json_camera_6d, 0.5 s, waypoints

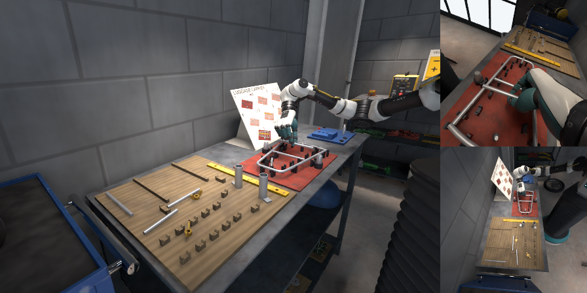R 302 -15 925, 29 95 9, -69 27 -67, 0, tips 15 37 124, 16 57 125, 7 45 63, -10 43 56, -22 42 51. Base. Camera 393, -2 -93 -36
{"arm": {"position": [0.302, -0.015, 0.925], "rotation": [0.666, -0.138, -0.733, -0.685, 0.274, -0.675], "gripper": 0.000, "thumb": [0.015, 0.037, 0.124], "index": [0.016, 0.057, 0.125], "middle": [0.007, 0.045, 0.063], "ring": [-0.010, 0.043, 0.056], "little": [-0.022, 0.042, 0.051]}, "base": [0.000, 0.000, 0.000]}

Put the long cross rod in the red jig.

{"arm": {"position": [0.302, 0.014, 0.936], "rotation": [0.644, -0.122, -0.755, -0.712, 0.265, -0.650], "gripper": 0.000, "thumb": [0.017, 0.052, 0.119], "index": [0.019, 0.042, 0.120], "middle": [0.007, 0.045, 0.063], "ring": [-0.010, 0.044, 0.056], "little": [-0.021, 0.042, 0.051]}, "base": [0.000, 0.000, 0.000]}
